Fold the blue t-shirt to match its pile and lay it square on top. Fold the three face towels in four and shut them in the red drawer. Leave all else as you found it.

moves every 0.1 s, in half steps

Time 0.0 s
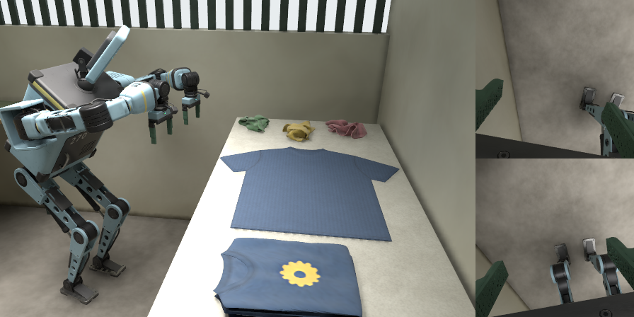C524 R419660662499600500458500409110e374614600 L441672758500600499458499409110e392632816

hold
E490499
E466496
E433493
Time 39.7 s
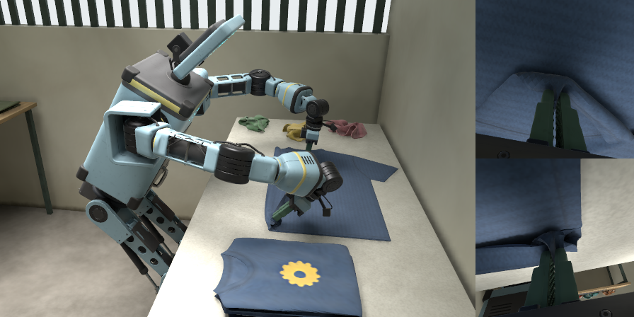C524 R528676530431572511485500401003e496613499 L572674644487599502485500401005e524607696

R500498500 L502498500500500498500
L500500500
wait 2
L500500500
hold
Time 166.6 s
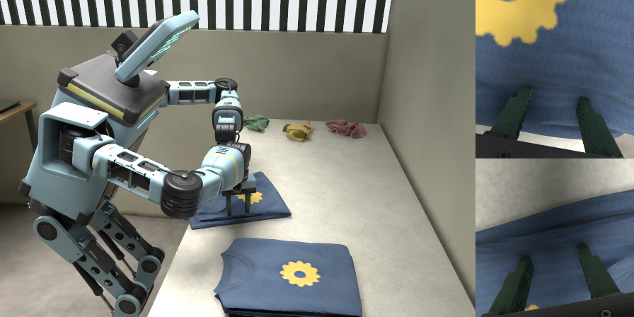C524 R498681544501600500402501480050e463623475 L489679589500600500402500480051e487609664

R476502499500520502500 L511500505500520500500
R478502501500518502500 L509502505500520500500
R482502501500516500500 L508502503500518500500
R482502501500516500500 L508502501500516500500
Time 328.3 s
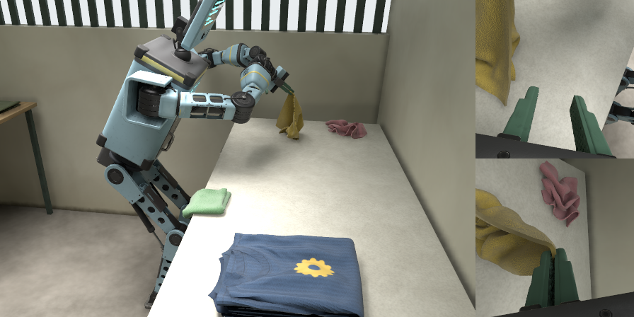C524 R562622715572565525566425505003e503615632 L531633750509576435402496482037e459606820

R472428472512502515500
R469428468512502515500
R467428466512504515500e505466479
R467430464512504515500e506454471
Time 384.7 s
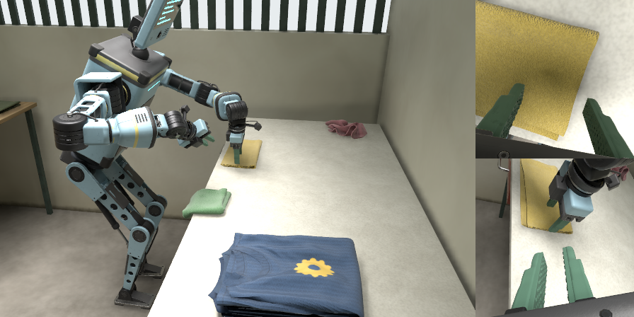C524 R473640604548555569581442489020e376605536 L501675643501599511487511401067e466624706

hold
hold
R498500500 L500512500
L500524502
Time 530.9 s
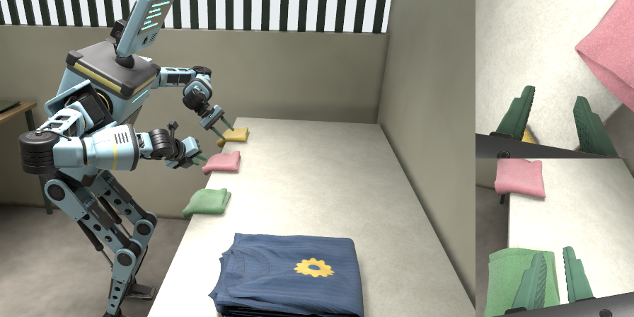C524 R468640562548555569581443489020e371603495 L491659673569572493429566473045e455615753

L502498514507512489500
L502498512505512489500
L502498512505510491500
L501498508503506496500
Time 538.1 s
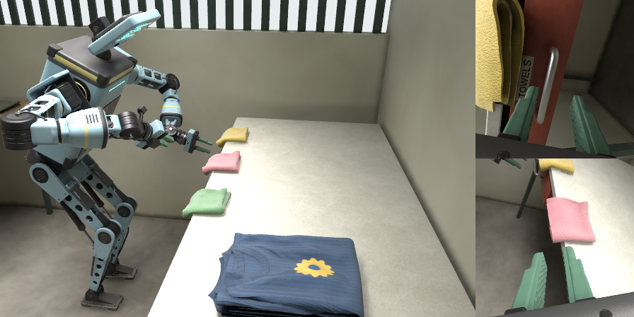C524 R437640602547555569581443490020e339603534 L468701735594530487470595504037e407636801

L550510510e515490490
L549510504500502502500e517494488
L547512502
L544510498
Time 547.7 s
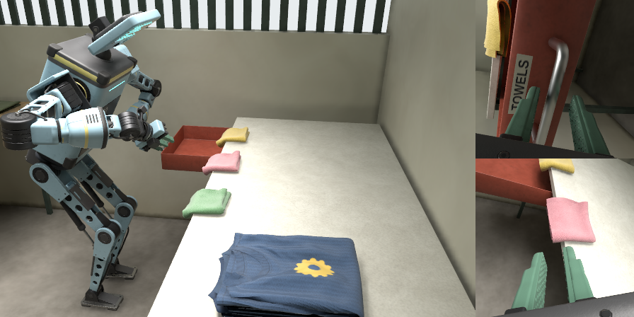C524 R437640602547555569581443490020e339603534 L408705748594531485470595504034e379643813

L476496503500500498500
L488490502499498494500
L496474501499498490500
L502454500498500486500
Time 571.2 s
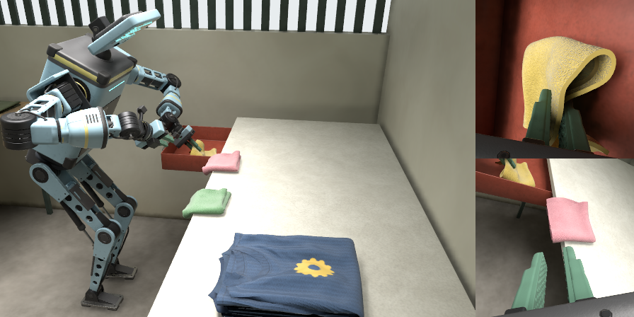C524 R437640602547555569581443490020e339603534 L454701720570571490430570511010e410636798

L493522479501500508500
L493520479
L493516479501500504500
L496512482501500504500
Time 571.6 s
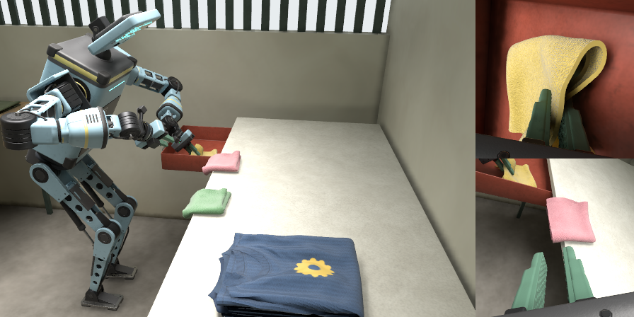C524 R437640602547555569581443490020e339603534 L452705716567573490427568511010e412639793

L496508484
hold
hold
hold
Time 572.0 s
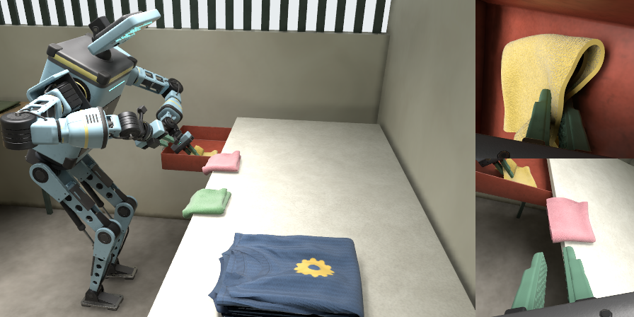C524 R437640602547555569581443490020e339603534 L452706714567574490427567511010e413641792

hold
hold
L508502499
L518502500500500500500
L524500499500500498500e507494495
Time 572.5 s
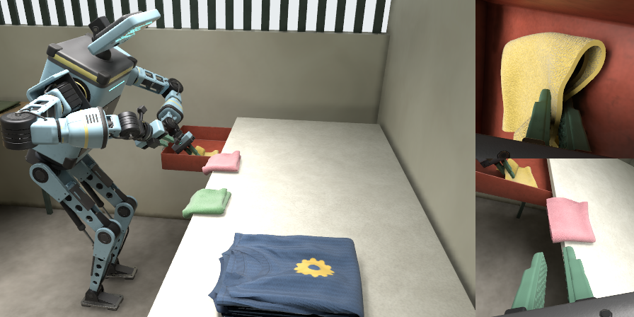C524 R437640602547555569581443490020e339603534 L454706714567574490427568511010e413640791

L526500499499502496500e507494495
L530502500499500492500e507496495
L536502499499500492500e505500493
L542502499499500492500e505500493
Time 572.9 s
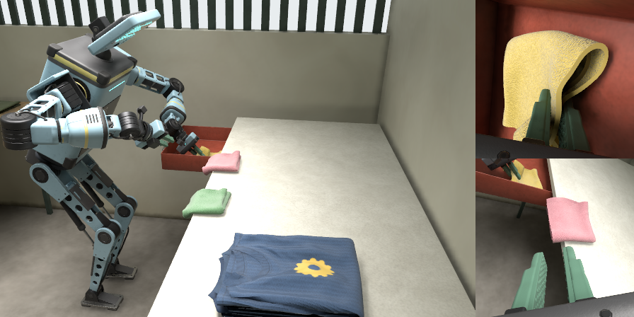C524 R437640602547555569581443490020e339603534 L460707714571570490431571510010e414640790

L544502498499500492500
L544502500499500490500
L544500498498502488500
L542500499498502488500
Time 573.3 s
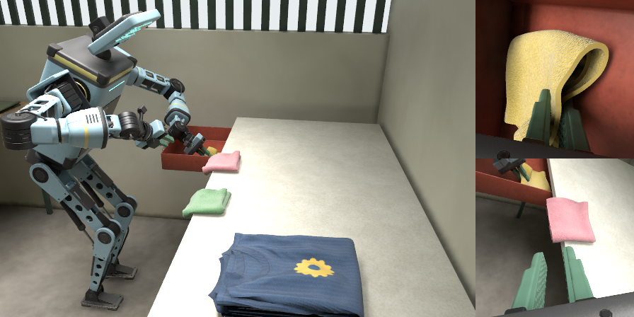C524 R437640602547555569581443490020e339603534 L470707714575565489436576510010e415640788

L538502499499500490500
L534502500499500492500
L528500500499500492500
L524500501499500492500
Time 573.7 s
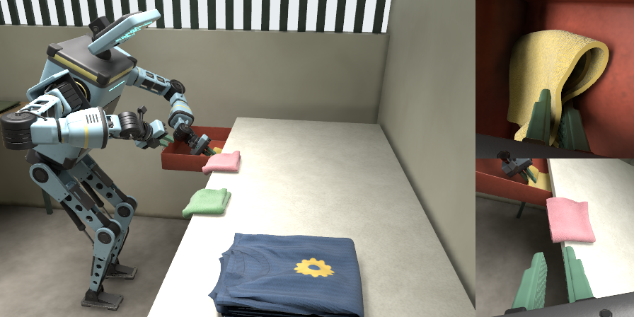C524 R437640602547555569581443490020e339603534 L478707714579560488441580509010e416641787

L518500500499500494500
L512500500499500496500
hold
L500500500
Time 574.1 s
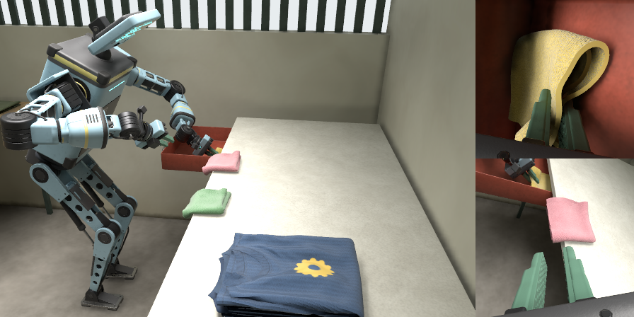C524 R437640602547555569581443490020e339603534 L480707714581558488443582509010e416642786

hold
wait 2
L500498500500500498522
L500496500
L500496500
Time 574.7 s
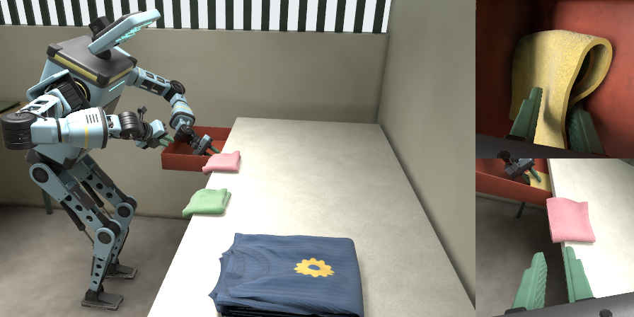C524 R437640602547555569581443490020e339603534 L480707714581557488443582509032e416642786

L500496498
L502496498e506492499
L500496500
L500498500
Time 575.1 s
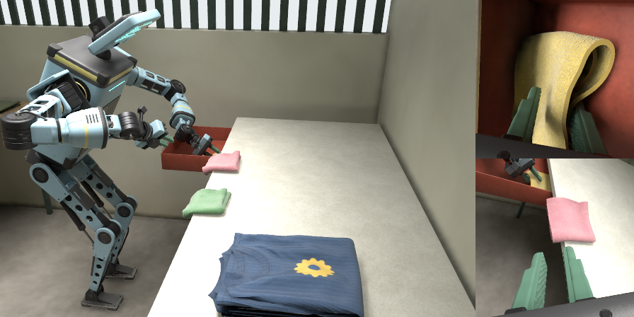C524 R437640602547555569581443490020e339603534 L480706714581557488444582508032e417641786

hold
hold
L492500501
L482498502
L472498504
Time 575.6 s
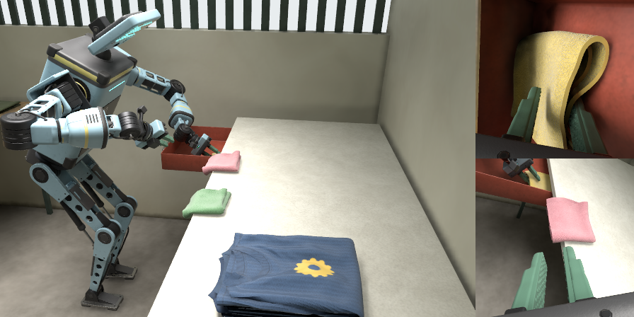C524 R437640602547555569581443490020e339603534 L478706714581557488444582509032e416641787

L468496502
L462494503500500502500
L458490503
L458486503
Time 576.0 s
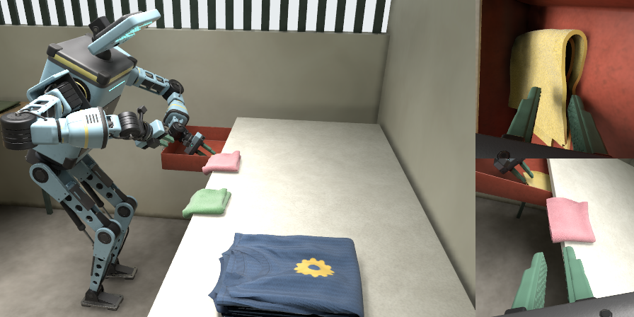C524 R437640602547555569581443490020e339603534 L471704714581558488443582509032e414642790

L464482501
L473476497498500498500e499492508
L481472496
L487474496499500496500
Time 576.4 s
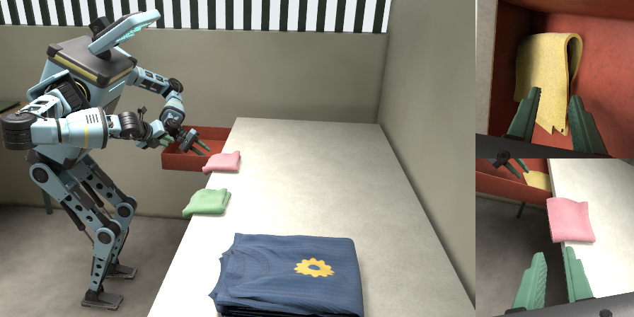C524 R437640602547555569581443490020e339603534 L464699714581557487444582508032e413640792

L492478497
L494486499
hold
hold
hold
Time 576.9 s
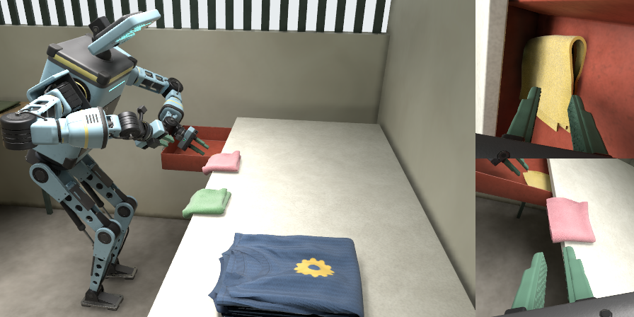C524 R437640602547555569581443490020e339603534 L463696714582556488445583508032e413640792

L500480498499500496540
L498460496499500492540
L496452497499500490540
L495452493499500490536
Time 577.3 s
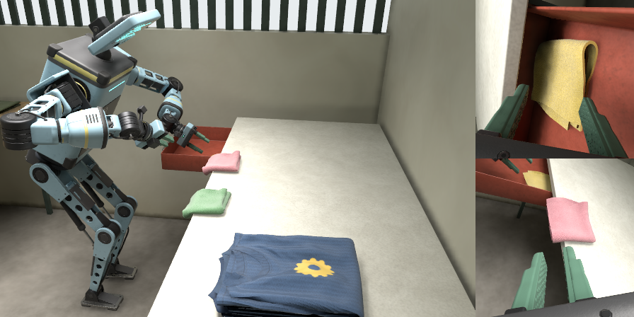C524 R437640602547555569581443490020e339603534 L462691713584553487448585508057e412639793

L496450486498498488500e512490497
L496448480497498488500
L495450472496500486500
L495456464498500486500
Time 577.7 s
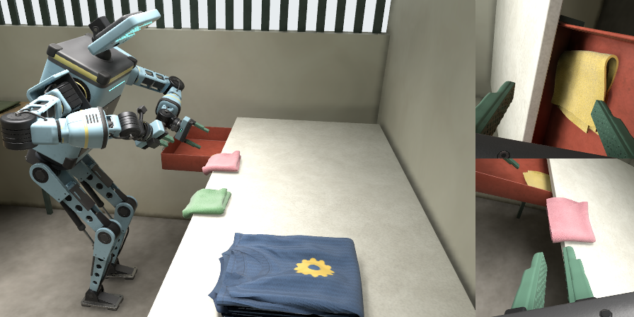C524 R437640602547555569581443490020e339603534 L461679709589544486456590506086e415638791

L495458442498500486500
L492460422498500484500e537524425
L489472411498500484500e537528409
L488482407496500486500e530530401
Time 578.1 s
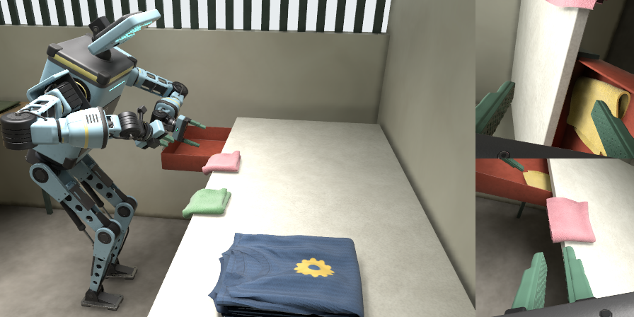C524 R437640602547555569581443490020e340603534 L460671693593534486467594505086e422643776

L488494405497500488500e521532399
L490502405499500490500e513530400
L492508408499500494500e506526404
L493510414499500494500e501520411
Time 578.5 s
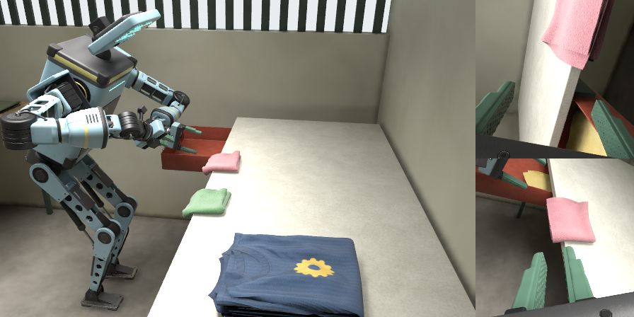C524 R437640602547555569581443490020e339603534 L458671673595527486473596504086e425649754

L495512426499500494500e496516424
L498516436e494514436
L503522445e491512449
L508526453e491510457
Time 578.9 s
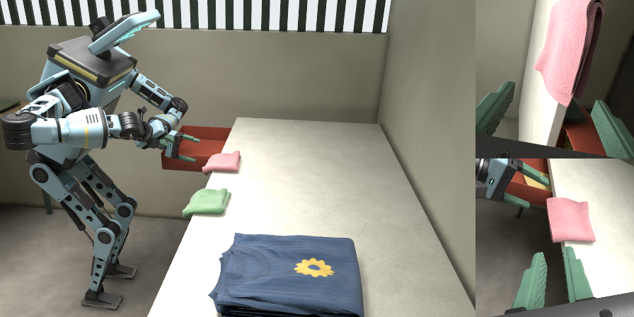C524 R437640602547555569581443490020e339603534 L458675658596525486476597504086e424652740

L513530460e490508465
L514532466500502500500e490508471
L512532470
L511528476
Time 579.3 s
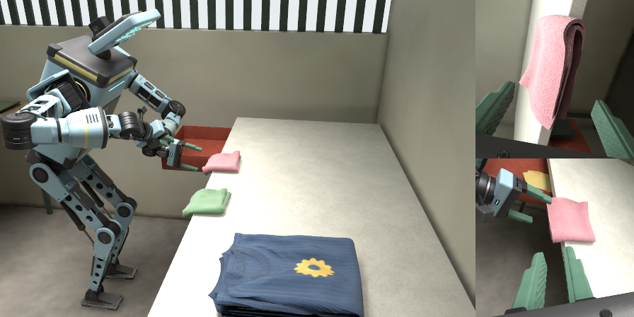C524 R437640602547555569581443490020e339603534 L461681651596524486476597504086e421654732

L508516487
hold
L500500500500500500500
hold
hold
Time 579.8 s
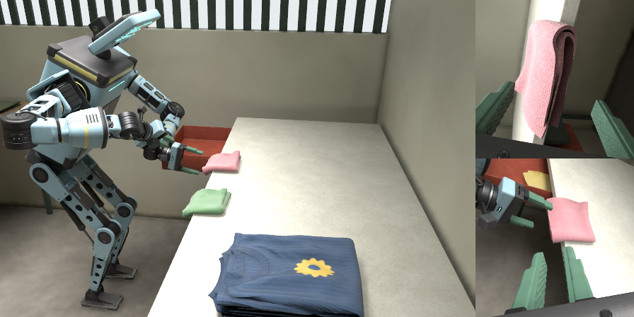C524 R437640602547555569581443490020e339603534 L462683649596524486476597504086e421655731

L506502499
L512502498
L514500498
L514500496
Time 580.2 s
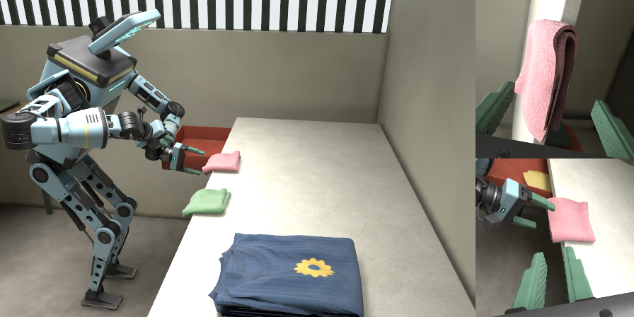C524 R437640602547555569581443490020e339603534 L464684649596524486476597504086e421655731

L518500496
L520500497
L522500497
L524500497
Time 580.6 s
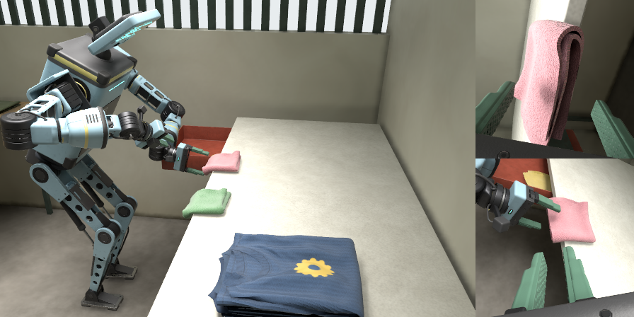C524 R437640602547555569581443490020e339603534 L469684648596524486476597503086e421654730

L530500496
L534500496e509486495
L538500495
L535500493
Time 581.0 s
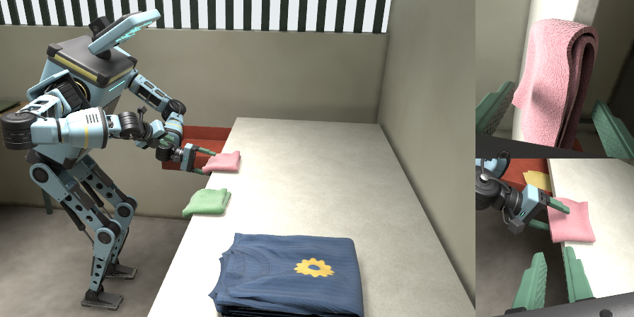C524 R437640602547555569581443490020e339603534 L476684647596524486476597503086e423652729

L528498495
L516494498
L500488502
L486482504
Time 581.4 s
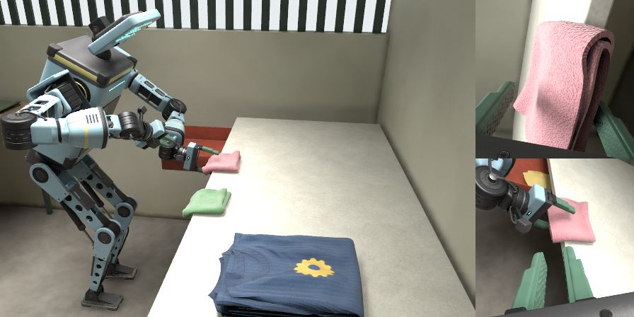C524 R437640602547555569581443490020e339603534 L479682647596524486476597503086e424650729

L482480504
L484480502
L488480502
L492480501
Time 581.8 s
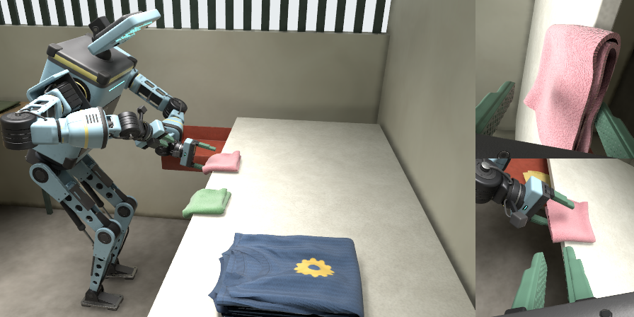C524 R437640602547555569581443490020e339603534 L475678647596525485476597503086e424650730

L498482500
L502484500
L504486499
L506488499
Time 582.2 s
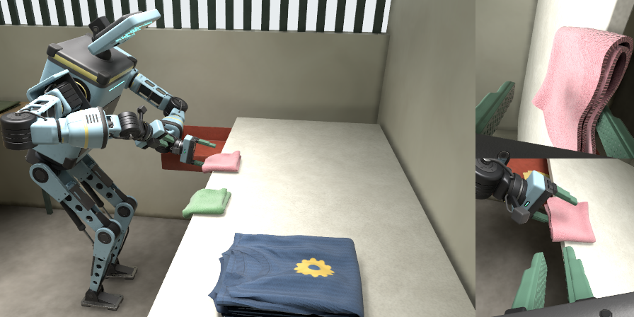C524 R437640602547555569581443490020e339603534 L475674647596524485476597503086e425649730

hold
hold
L500500500
hold
L500500500500500500460
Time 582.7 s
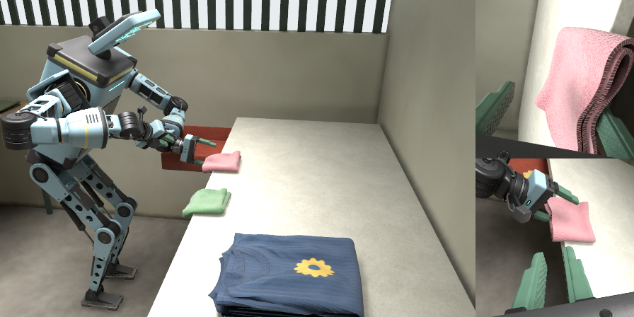C524 R437640602547555569581443490020e339603534 L476674647596524485476597503084e425648730

L500504500500500500460
L500508500500500500460e502498498
L498514500500500500460e500500498
L498516500500500500460
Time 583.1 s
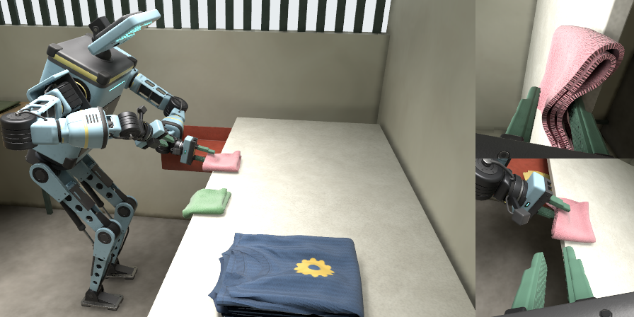C524 R437640602547555569581443490020e339603534 L476676647596524486476597503026e425648730

L498518500500500500467
L498520500
L498518500
L498516500
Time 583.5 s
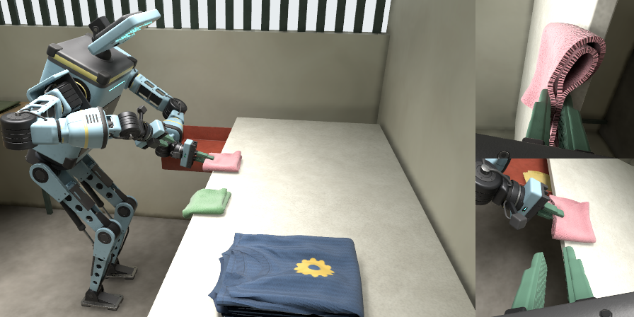C524 R437640602547555569581443490020e339603534 L475679647596524486476597503010e424650730

L498514500
L498510500
L498506500
hold
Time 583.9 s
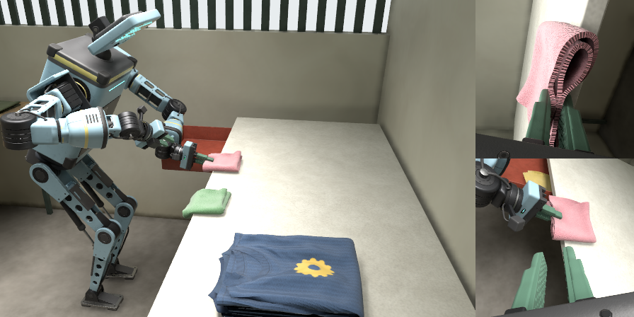C524 R437640602547555569581443490020e339603534 L475682647596524486476597503010e423651730

hold
hold
L501488504
L499478508500500502500
L500478514
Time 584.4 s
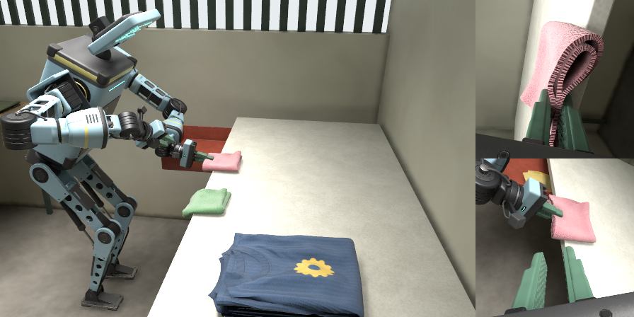C524 R437640602547555569581443490020e339603534 L475679648596525485475597503010e424650731

L503484520500500502500
L506488528500500502500e511488527
L507492537
L508494547500500502500
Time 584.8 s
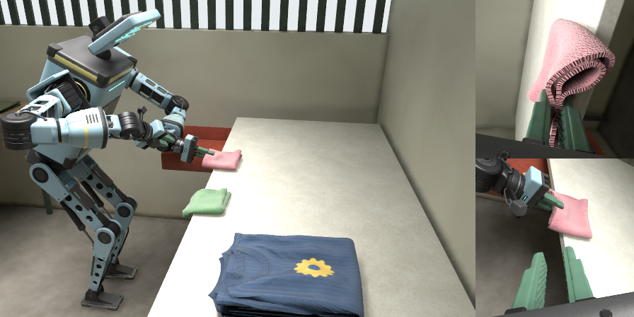C524 R437640602547555569581443490020e339603534 L475676654595526485474597504010e426648737

L511496555
L512498559500500502500
L510500561e504488560
L510500565e502486560
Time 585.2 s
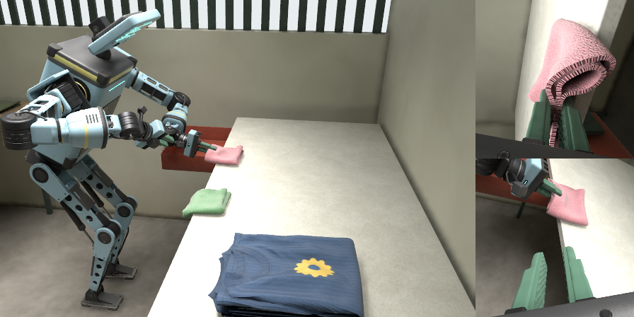C524 R437640602547555569581443490020e339603534 L477676665595527485473596504010e427647750

L512500565e498488561
L512502563e495490559
L510502561e493488557
L509500557
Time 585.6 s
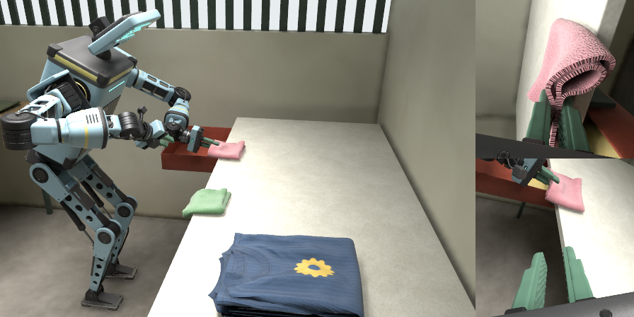C524 R437640602547555569581443490020e339603534 L480676680595527485473596504010e426644763

L509500553
L508502549
L508502543
L507500537
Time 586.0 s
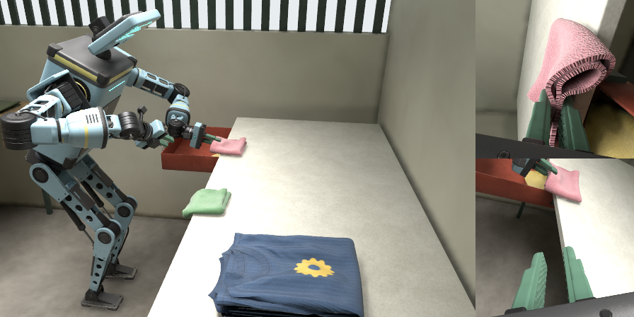C524 R437640602547555569581443490020e339603534 L481676691595527485473596504010e423642773

L506500533
L506500530
L503500526e497486521
L502500516e499488510
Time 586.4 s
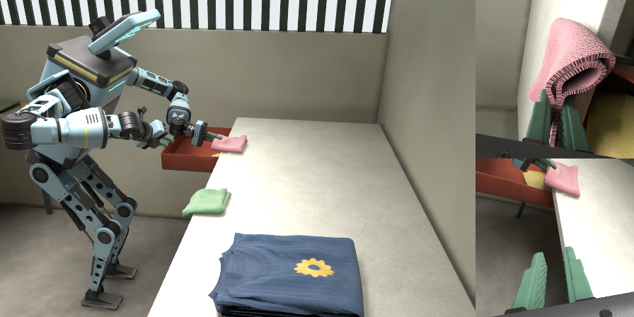C524 R437640602547555569581443490020e339603534 L482676698595527485473596504010e422640779

Le501496504
L500500500500498502500
hold
hold
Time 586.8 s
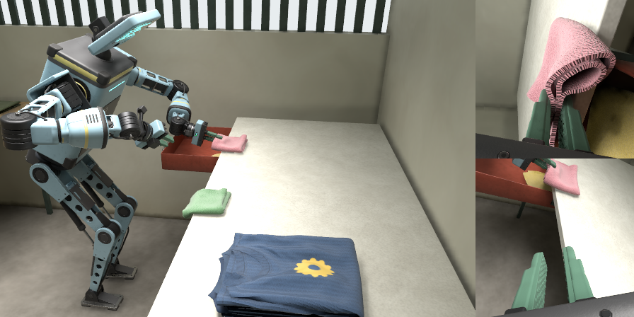C524 R437640602547555569581443490020e339603534 L482676698595527486473596504010e422640779

hold
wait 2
L501502510
L504502520
L505500526
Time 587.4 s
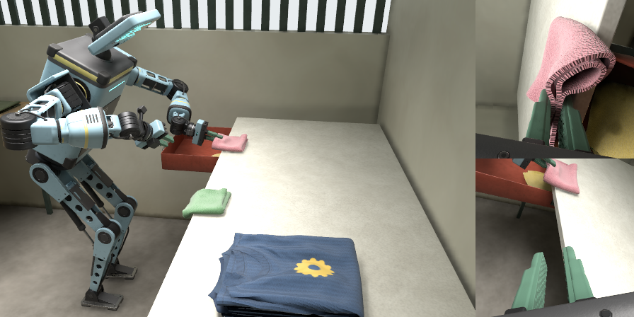C524 R437640602547555569581443490020e339603534 L483676701595528486473596504010e421639781

L505500528
L506500530
L506500531
L507500535
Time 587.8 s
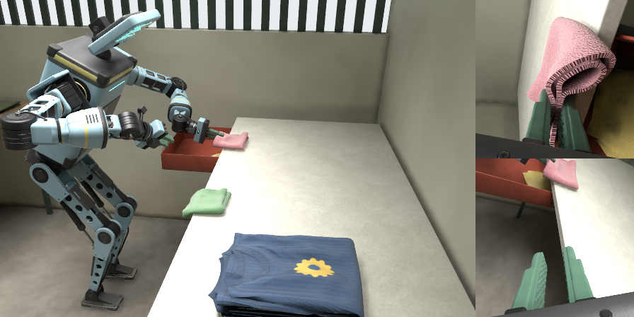C524 R437640602547555569581443490020e339603534 L484676708595527486473596504010e419638786

L507502539
L508502543
L508502545e482478536
L508500549
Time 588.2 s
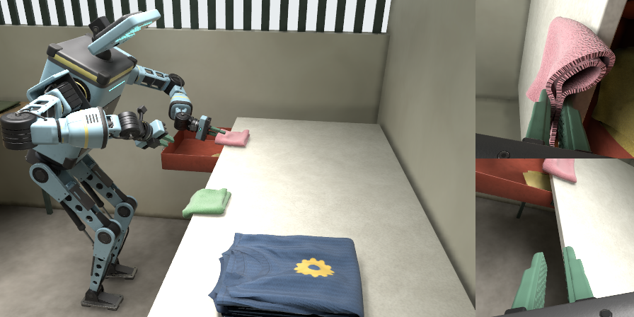C524 R437640602547555569581443490020e339603534 L486676716595527486473596503010e415635793

L509500553
L509500557502500502500
L508500560
L508500562
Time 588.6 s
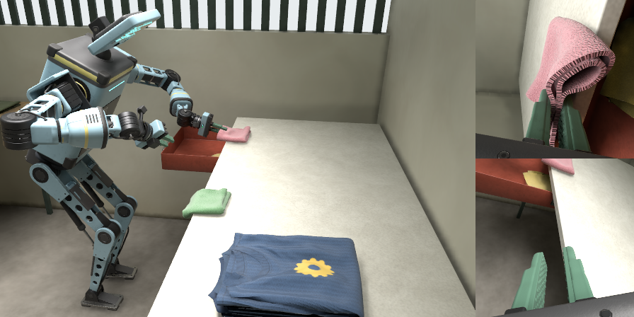C524 R437640602547555569581443490020e339603534 L487676728595528486473596504010e409631801

L508502563
L510502565500500502500e470474534
L508502563e472472532
L508502562500500502500
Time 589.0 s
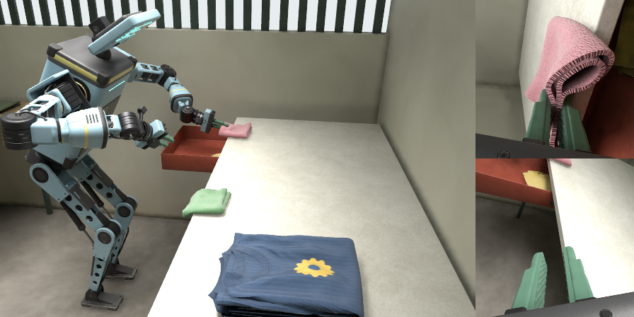C524 R437640602547555569581443490020e339603534 L489676742595528486472596504010e402626808

L508502560
L505504556501500504500
L498506551
L487514540501500506500
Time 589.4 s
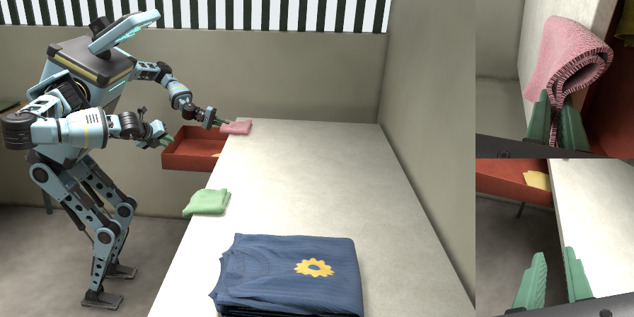C524 R437640602547555569581443490020e339603534 L489677755594530486470595504010e396622813

L475522527501500510500
L470528514502500512500
L469532508504500514500
L472532504504500516500
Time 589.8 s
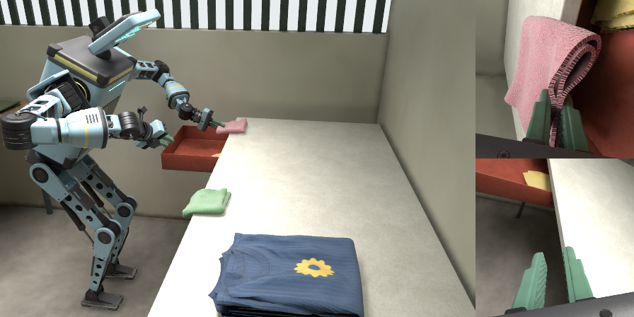C524 R437640602547555569581443490020e339603534 L483683758591538486462592506010e392621816

L476530503502500516500
L480528503502500516500
L482528502502500516500
L484524502502500514500
